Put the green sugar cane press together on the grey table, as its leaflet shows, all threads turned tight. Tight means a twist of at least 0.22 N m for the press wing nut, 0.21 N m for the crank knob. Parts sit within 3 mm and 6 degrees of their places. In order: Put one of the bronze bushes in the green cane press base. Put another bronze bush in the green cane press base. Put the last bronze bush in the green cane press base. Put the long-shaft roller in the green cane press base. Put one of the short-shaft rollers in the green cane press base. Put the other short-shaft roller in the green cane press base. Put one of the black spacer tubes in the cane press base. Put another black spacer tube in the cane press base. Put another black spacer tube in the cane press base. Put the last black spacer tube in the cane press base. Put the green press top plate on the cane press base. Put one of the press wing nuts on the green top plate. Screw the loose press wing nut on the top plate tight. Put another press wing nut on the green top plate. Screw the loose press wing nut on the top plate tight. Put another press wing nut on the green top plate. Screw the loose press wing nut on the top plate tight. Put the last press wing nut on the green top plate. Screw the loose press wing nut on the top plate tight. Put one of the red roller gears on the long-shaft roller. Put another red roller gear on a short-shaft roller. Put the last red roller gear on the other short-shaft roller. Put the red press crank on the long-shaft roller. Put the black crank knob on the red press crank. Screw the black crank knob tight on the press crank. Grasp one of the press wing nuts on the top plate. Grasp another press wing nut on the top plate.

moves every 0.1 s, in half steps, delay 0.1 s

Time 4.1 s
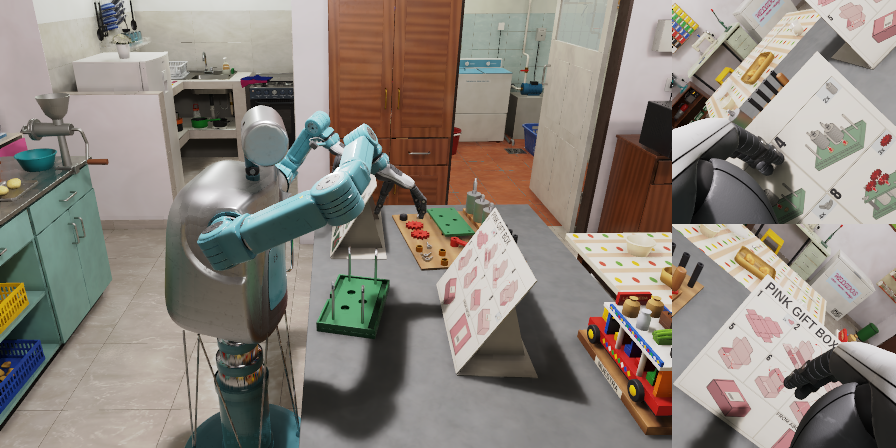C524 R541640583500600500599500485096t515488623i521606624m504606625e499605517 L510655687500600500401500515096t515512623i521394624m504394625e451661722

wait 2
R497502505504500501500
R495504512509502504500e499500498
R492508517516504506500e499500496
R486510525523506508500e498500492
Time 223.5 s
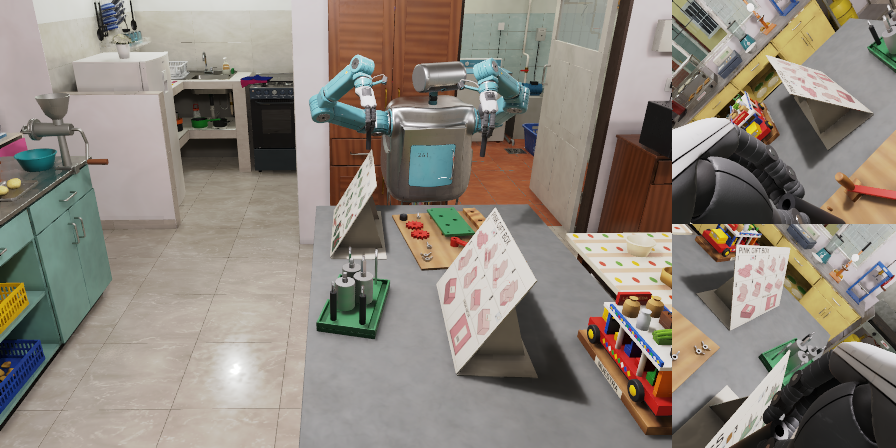C524 R528617722500600500507500400010t515532624i524558625m506556625e484613785 L626617699500600497497503600009t515465625i524441625m507441626e672603769

B485445521
B485442522
B484439523
B483436524
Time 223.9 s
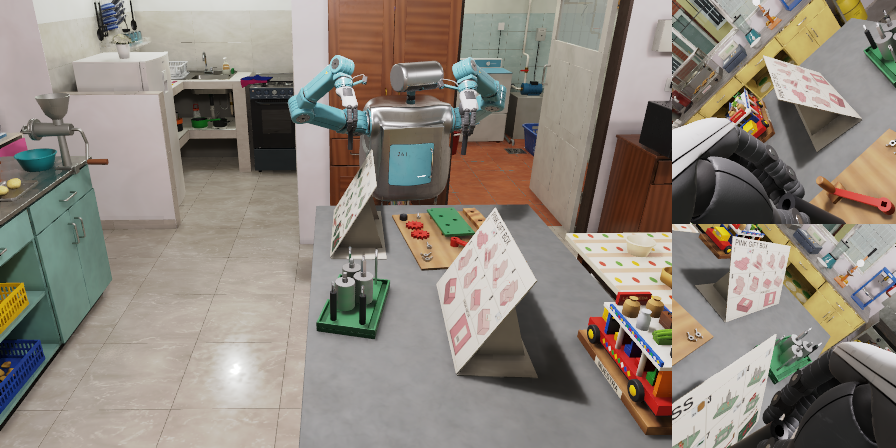C524 R511616722500600500514500401010t515532624i524558625m506556625e463613782 L610617705500600496491504599009t515465625i524441625m507441626e652603778

B483435524
B482433525
B482432526
B482431526
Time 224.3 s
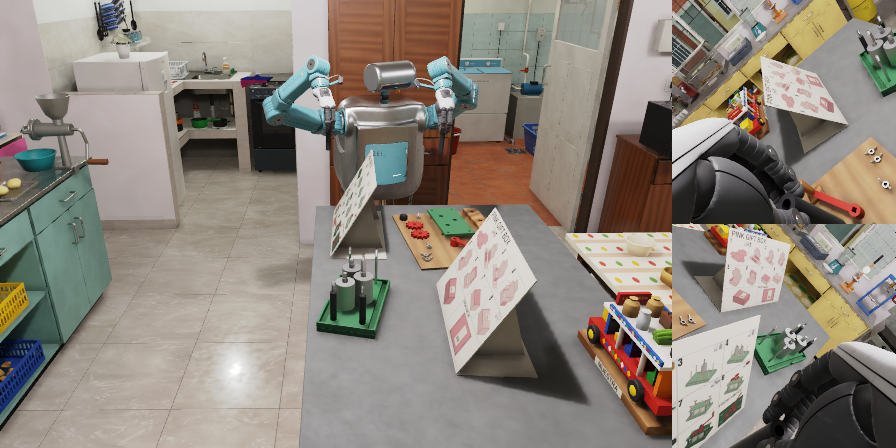C524 R491617720500600500521500402010t515532624i524558625m506556625e439613776 L591617711501600497483504599009t515465625i524441625m507441626e627603787

B482430526
B482430526
B482431526
B482432525
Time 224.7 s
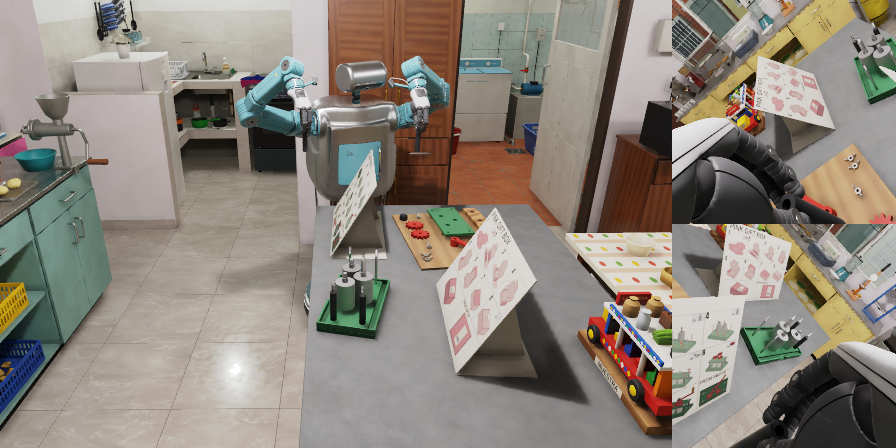C524 R470617717500600500529500404010t515532624i524558625m506556625e413613768 L570617715501600497475504597009t515465625i524441625m507441626e600603795

B482432525
B482433525
B483435525
B483438524
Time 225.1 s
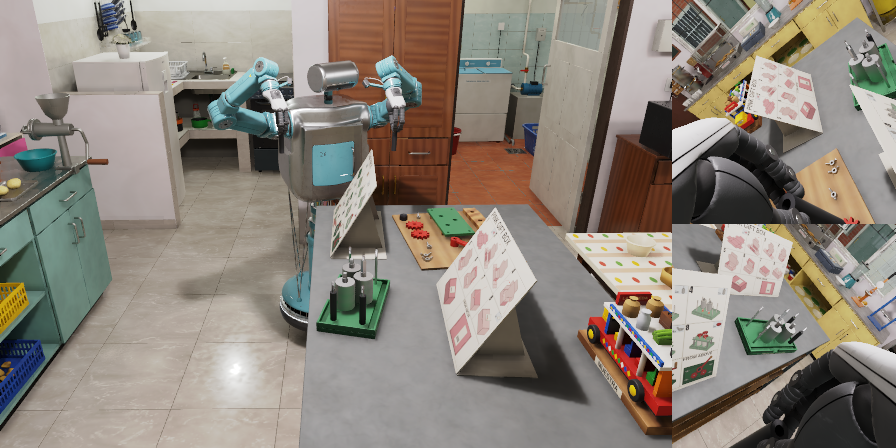C524 R450617712500600500537500407010t515532624i524558625m506556625e389613759 L550617719501600497467504594009t515465625i524441625m507441626e573603800

B484440522
R502500501 B485442521
B486445520
B486449519
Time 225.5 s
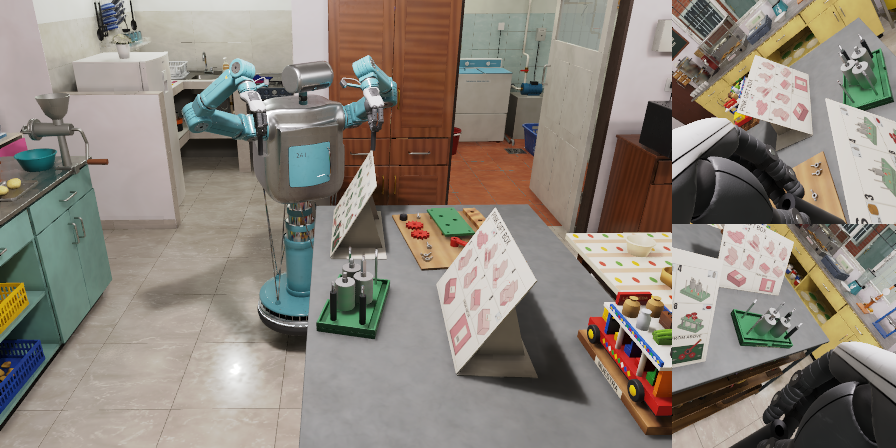C524 R432617706500600500543500410010t515532624i524558625m506556625e368613749 L531617720502600497461504592009t515465625i524441625m507441626e549603803

B487453518
B488457517
Rt499505499i499496499 B489461515
B490465513
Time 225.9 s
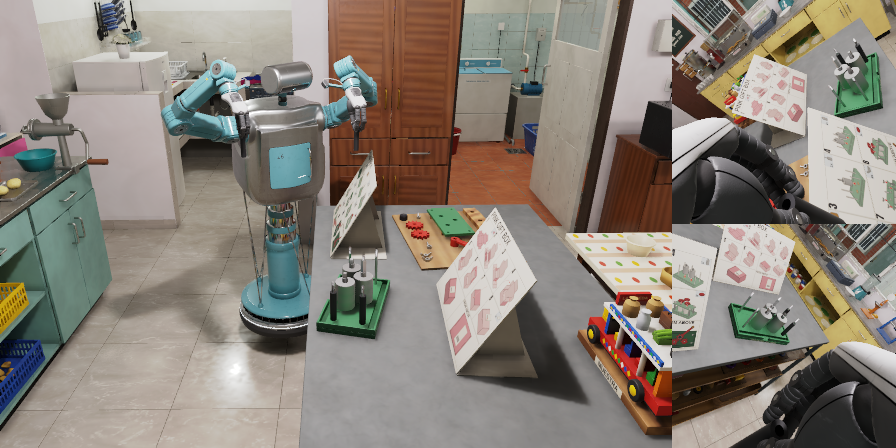C524 R419617701500600500548500412010t515532624i524558625m506556625e353613739 L517617720502600497456504590009t515465625i524441625m507441626e530603804

B492470511
B493474510
B494479508
B496484506
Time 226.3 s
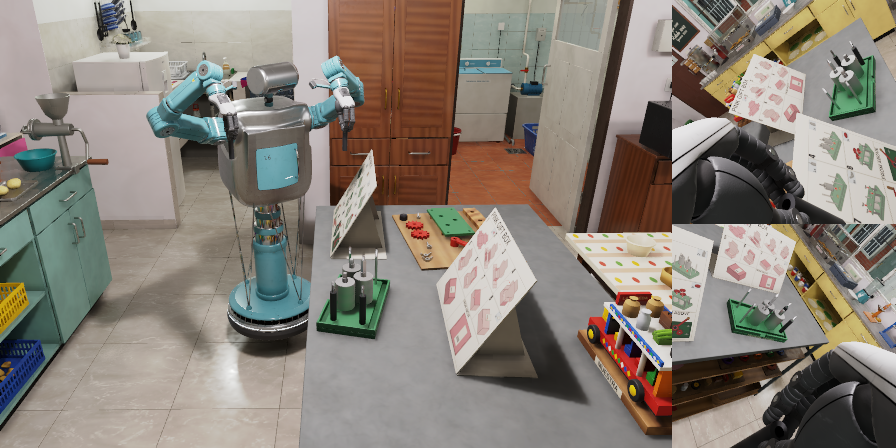C524 R410617697500600500551500414010t514532625i523557625m506556625e342613733 L507617720502600497452504588009t515465625i524441625m507441626e517603804

B497489504
B498494502
hold
hold
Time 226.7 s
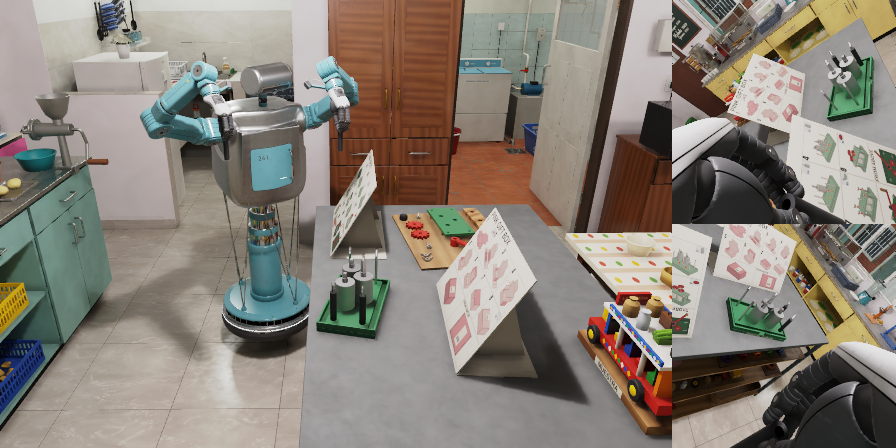C524 R406617695500600500553500415010t514532625i523557625m506556625e339613730 L504617719502600497451503587009t515465625i524441625m507441626e513603804

hold
hold
hold
B501499501
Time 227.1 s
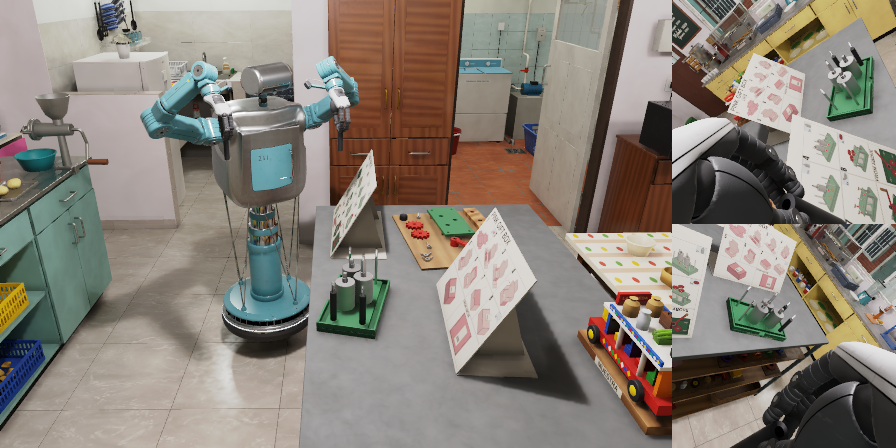C524 R407617695500600500552500415010t514532625i523557625m506556625e339613730 L504617719502600497451503587009t515465625i524441625m507441626e513603804

B503496503
B506490505
B510484508
B514479512
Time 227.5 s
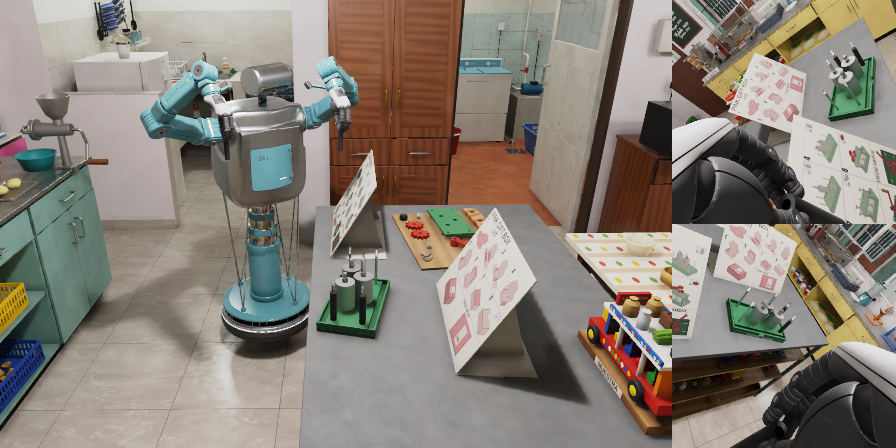C524 R407616693500600500553500415010t514532625i523557625m506556625e339613728 L504617718502600497450504587009t515465625i524441625m507441626e512603802

B517474515
B520470517
B523465520
B526461522
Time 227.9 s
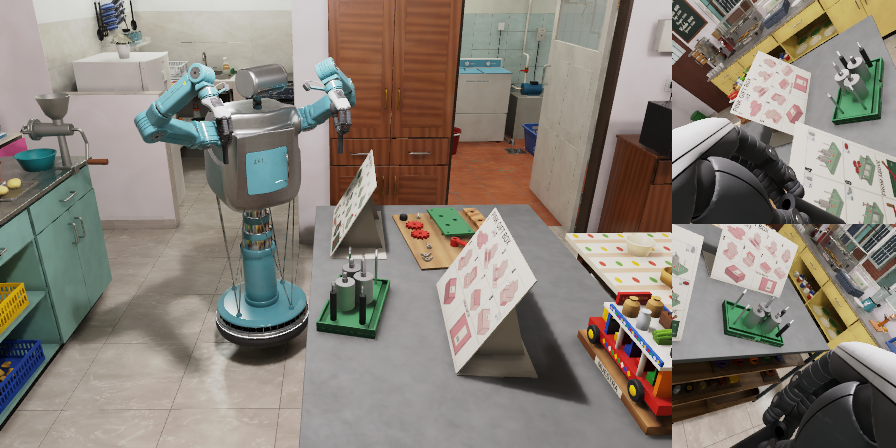C524 R408617681500600500557500418010t514532625i523557625m506556625e338613712 L504617710502600497447504585009t515465625i524441625m507441626e508603794

B528457524
B531454526
B533451528
Rt501506498 B535448530
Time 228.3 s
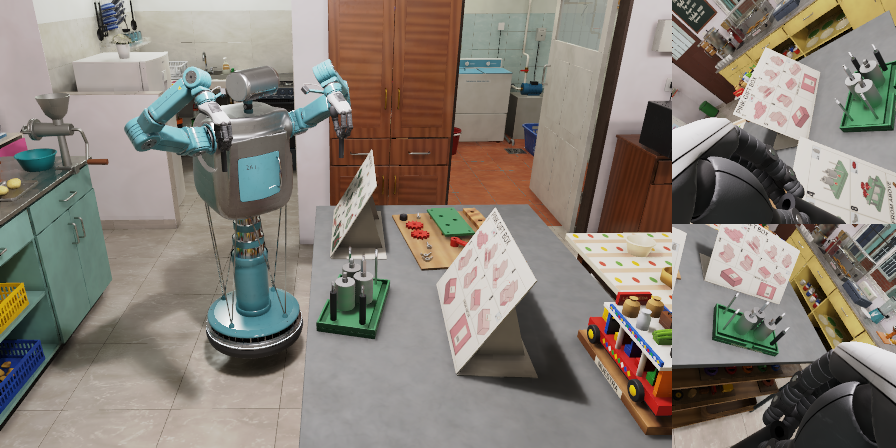C524 R411617660500600500563500422010t514532625i523557625m506556625e339613686 L505617696502600497441504580009t515465625i524441625m507441626e503603781

B537446531
Lt502488496m499506498 B539445532
B539443533
B539442534
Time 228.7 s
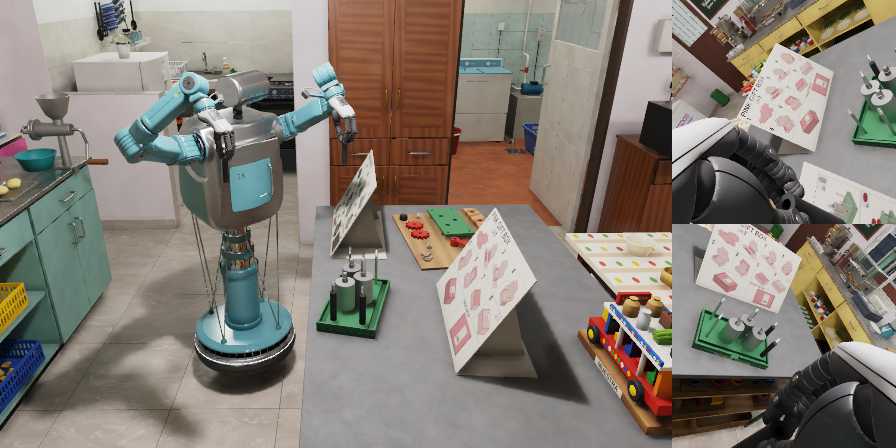C524 R418617633500600500570500429010t515532624i523557625m506556625e344613653 L507617679503600497433504574009t515465625i524441625m507441626e497603763

B540442534
B540442533
B539443533
B538444532
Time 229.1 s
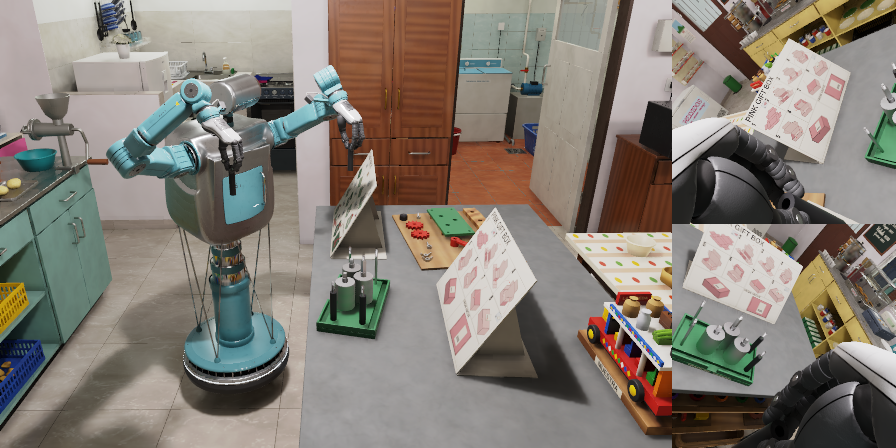C524 R428617606500600500577500436010t515532624i523557625m506556625e352613617 L512617660503600498426504567009t516464625i524441625m506441626e493603743

B537445531
B536447530
B534450529
B532453527
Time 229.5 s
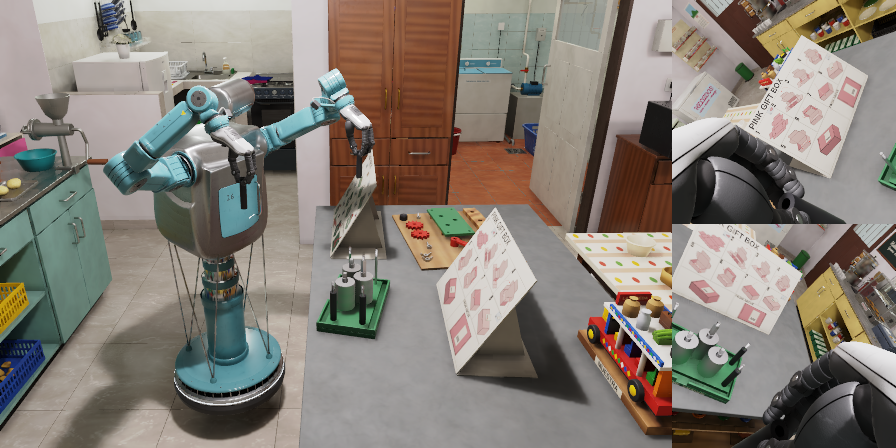C524 R439617581500600500583500444010t515532624i523557625m506556625e363613585 L518617643503600498419504559009t516464625i524441625m506441626e491603724

B530456525
B527459523
B524463521
B521468519
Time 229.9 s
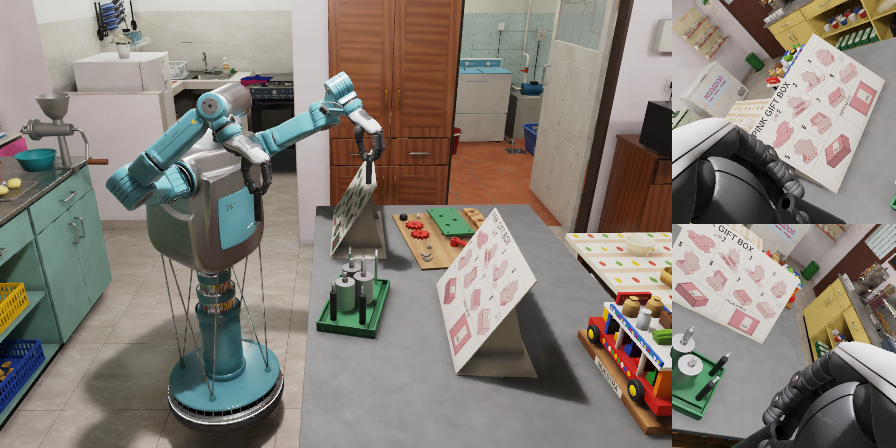C524 R451617561500600500587500451010t515532624i523557625m506556625e374613559 L524617630503600498415503552009t516464625i524441625m506441626e491603708

B518473516
B515478513
B512483510
B508488507
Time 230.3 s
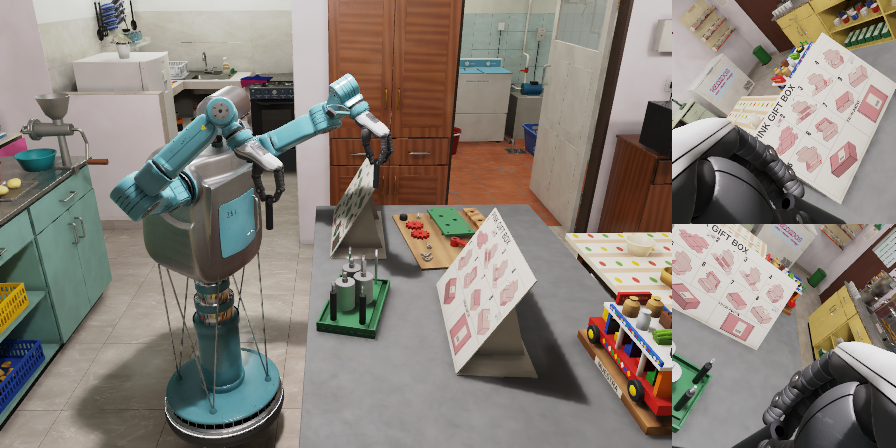C524 R459617550500600500590500456010t515532624i523557625m506556625e383613544 L529617622503600499412503548009t516464625i524441625m506441626e491603698

B504493503
hold
hold
hold
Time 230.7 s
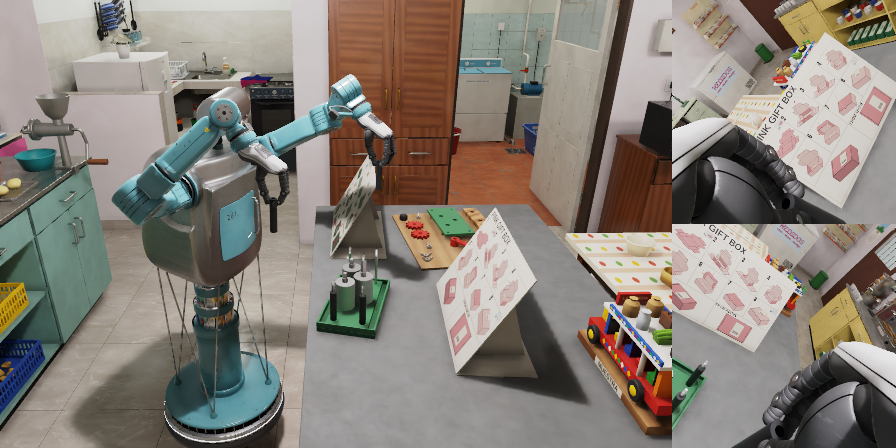C524 R461617547500600500590500457010t515532624i523557625m506556625e385613540 L530617620503600499412503547009t516464625i524441625m506441626e492603695

hold
hold
hold
Lt500489496i499505499m500506497
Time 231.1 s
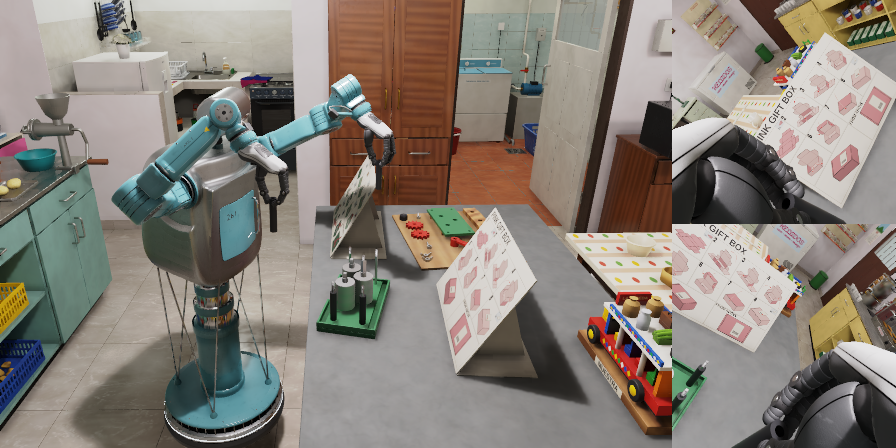C524 R461617547500600500590500457010t515532624i523557625m506556625e385613540 L530617620503600499412503547009t516464625i524441625m506441626e492603695

hold
hold
L500514492500498500500
L498530484500494500500
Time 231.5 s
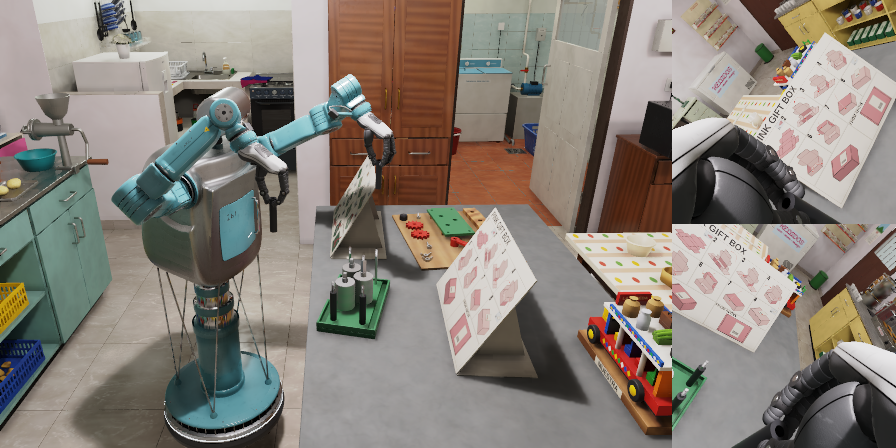C524 R461617547500600500590500457010t515532624i523557625m506556625e385613540 L530617620503600499412503547009t515464625i524441626m507441626e492603695

L497548474500490500500
L497560466500486500500
L496574455500482500500
L495584452500482500500
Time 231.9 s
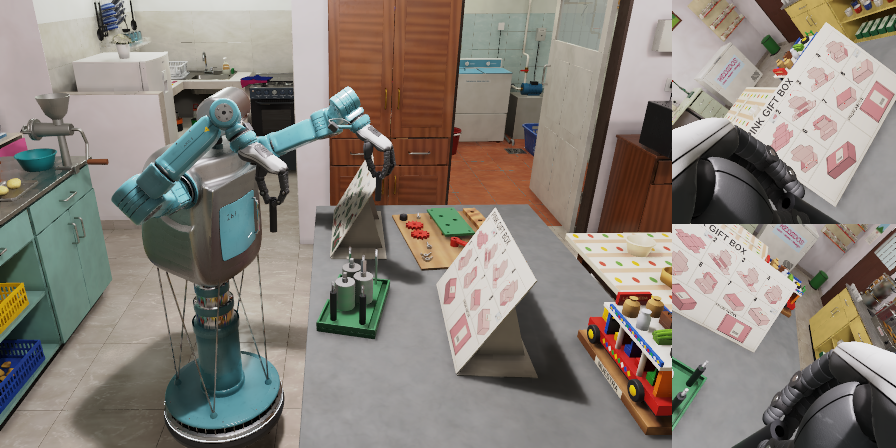C524 R461617547500600500590500457010t515532624i523557625m506556625e385613540 L529626615503600499409503541009t515464625i524441626m507441626e492607692

L495588452499482498500
L496586455499482498500e490534457
L495574468500488500500
L497560482500494500500
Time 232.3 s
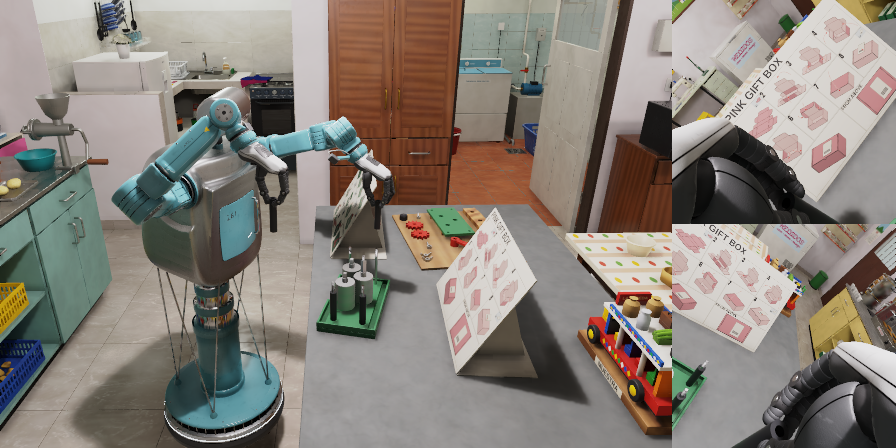C524 R461617547500600500590500457010t515532624i523557625m506556625e385613540 L529645604504600499404504527009t515464625i524441626m507441626e491615682

L500544492
L499528498
L500514500
hold
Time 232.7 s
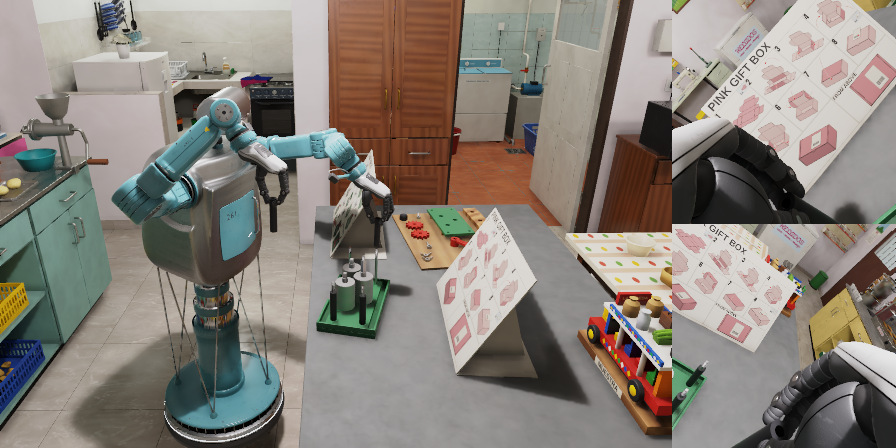C524 R461617547500600500590500457010t515532624i523557625m506556625e385613540 L528655602504600499403504525009t515464625i524441626m507441626e491620680

hold
hold
L498502501500498500500
L498506501499498498500
L498510501
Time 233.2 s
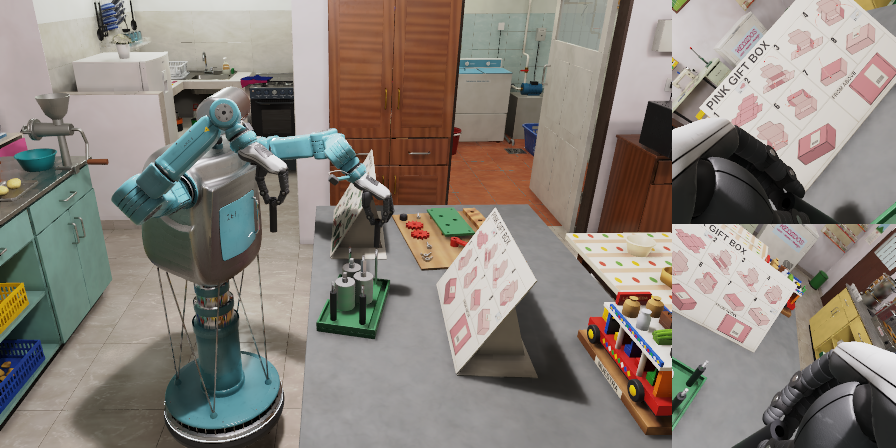C524 R461617547500600500590500457010t515532624i523557625m506556625e385613540 L528656602504600499403504524009t515464625i524441626m507441626e491620680

L500510500
L500508500
L500506500
L500504500
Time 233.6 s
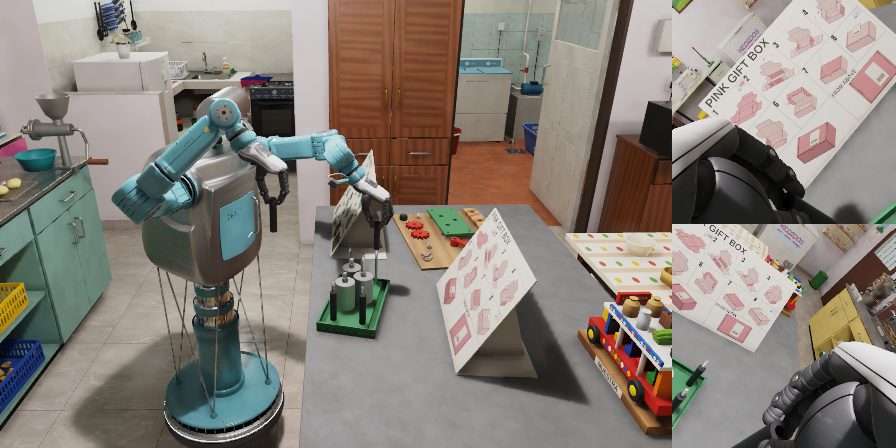C524 R461617547500600500590500457010t515532624i523557625m506556625e385613540 L528658602505600499403505524009t515464625i524441626m507441626e492622681

L500504500
L500504500
L500506500
L500508500
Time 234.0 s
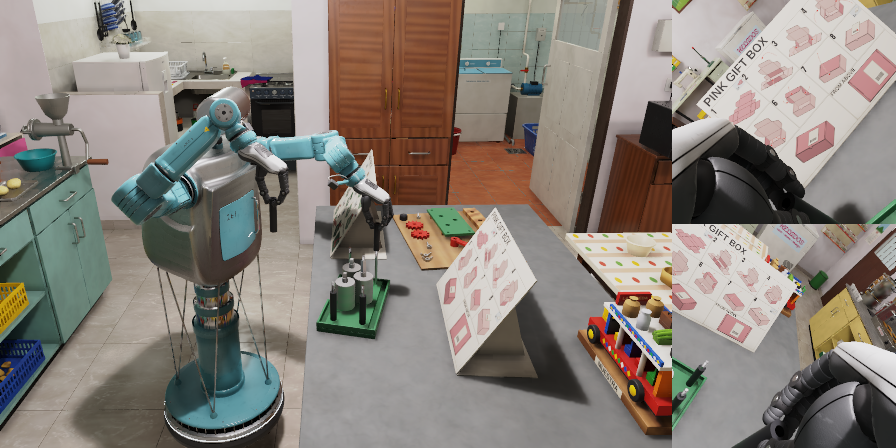C524 R461617547500600500590500457010t515532624i523557625m506556625e385613540 L528659602505600499403505524009t515464625i524441626m507441626e492622681

L500508500
hold
hold
L500526500
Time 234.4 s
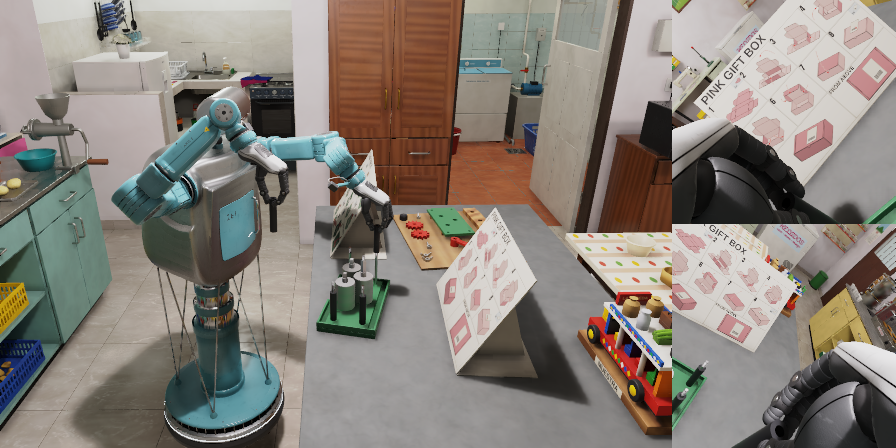C524 R461617547500600500590500457010t515532624i523557625m506556625e385613540 L528660602505600499403505524009t515464625i524441626m507441626e492623681

L500554500
L500568500e508528508
L500568500
L500564500t501490497i499506498
